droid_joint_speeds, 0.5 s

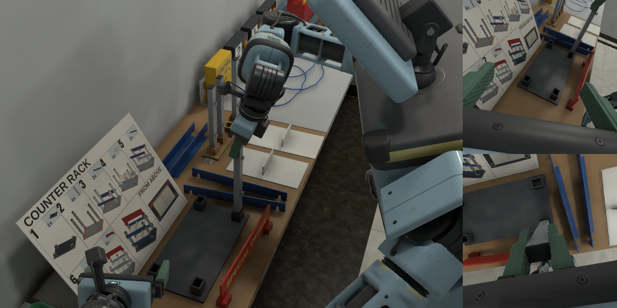R joints 110 34 -84 127 -103 100 105, 410 -123 241, 30 -8 -95, -25 -97 0, 22. L joints 63 32 -6 76 -80 101 -63, 551 266 264, 5 -91 -40, -100 -5 -1, 110. Torso joints 465. Base. Camera 294 826 986, 10 -78 -62, -99 -13 -1

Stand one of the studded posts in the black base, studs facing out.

[-0.10, 0.01, -0.08, 0.01, -0.14, -0.06, 0.01, 1.00, 0.00, 0.00, 0.00, 0.00, 0.00, 0.00, 0.00, 0.00, 0.000, 0.000, 0.000, 0.000]
